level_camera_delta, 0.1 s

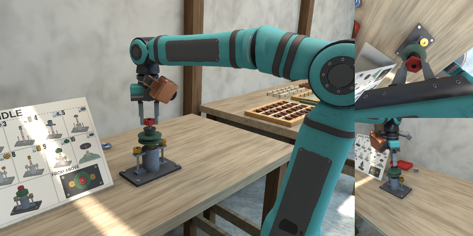R -93 300 906, 0 100 0, 99 0 12, 35. Base. Camera 489, 0 31 95, 100 0 0

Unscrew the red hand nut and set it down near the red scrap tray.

R500495500500500500465 B500500500
